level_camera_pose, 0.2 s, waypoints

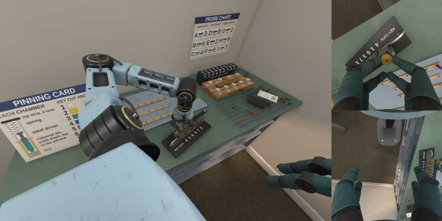R 220 212 0, 0 100 0, -51 0 86, 112, tips 19 -66 131, 19 66 131, -19 66 131, -19 -66 131. L 74 476 350, 0 100 9, -100 0 2, 19, tips 19 17 130, 19 -18 131, -19 -6 127, -19 7 128. Base. Head 59 47. Camera 618, 0 73 68, 100 0 0
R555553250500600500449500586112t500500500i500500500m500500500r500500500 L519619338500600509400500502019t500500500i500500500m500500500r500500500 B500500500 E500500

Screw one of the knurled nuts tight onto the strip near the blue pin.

L518619337500600509400500503024t500503500i500497500m500496500r500504500
